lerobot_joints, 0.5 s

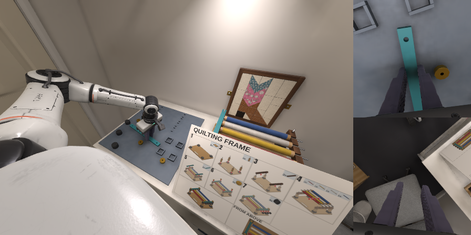R joints 134 78 -101 118 -65 113 -97, 321 -361 324, 0 0 -100, 61 79 0, 34. L joints 97 76 -121 109 71 -76 130, 377 468 25, -1 26 -97, -100 -3 1, 21. Torso joints 393. Base. Head 40 40. Camera 135 55 552, 58 49 -64, 64 -76 0
{"right_j1.pos": 134.1, "right_j2.pos": 77.6, "right_j3.pos": -100.8, "right_j4.pos": 118.1, "right_j5.pos": -65.4, "right_j6.pos": 113.3, "right_j7.pos": -97.3, "right_grip.pos": 27, "left_j1.pos": 96.6, "left_j2.pos": 76.0, "left_j3.pos": -121.0, "left_j4.pos": 109.0, "left_j5.pos": 70.8, "left_j6.pos": -75.8, "left_j7.pos": 129.9, "left_grip.pos": 16, "t1.pos": 393.1, "forward.pos": 0.0, "left.pos": 0.0, "turn_left.pos": 0.0, "pan.pos": 40.1, "tilt.pos": 40.1}

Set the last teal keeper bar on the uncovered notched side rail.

{"right_j1.pos": 134.1, "right_j2.pos": 77.6, "right_j3.pos": -100.8, "right_j4.pos": 118.1, "right_j5.pos": -65.4, "right_j6.pos": 113.3, "right_j7.pos": -97.3, "right_grip.pos": 27, "left_j1.pos": 101.0, "left_j2.pos": 78.8, "left_j3.pos": -117.1, "left_j4.pos": 111.9, "left_j5.pos": 73.6, "left_j6.pos": -83.2, "left_j7.pos": 127.4, "left_grip.pos": 0, "t1.pos": 393.1, "forward.pos": 0.0, "left.pos": 0.0, "turn_left.pos": 0.0, "pan.pos": 40.1, "tilt.pos": 40.1}
